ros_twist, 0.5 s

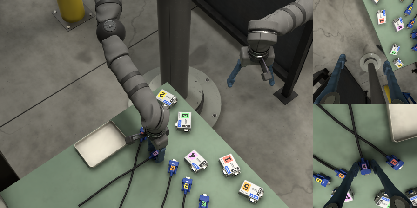R 698 -92 17, 2 -3 -100, -87 -50 0, 40. L 554 236 243, 0 0 -100, 0 -100 0, 124. Camera 1435 -48 1538, -53 -2 -85, 2 100 -4

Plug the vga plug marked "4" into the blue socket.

right_twist: {linear: {x: 0.004, y: -0.006, z: 0.000}, angular: {x: 0.00, y: 0.00, z: 0.15}}
right_gripper: {position: 0.000}
left_twist: {linear: {x: 0.000, y: 0.000, z: 0.000}, angular: {x: 0.00, y: 0.00, z: 0.00}}
left_gripper: {position: 0.124}
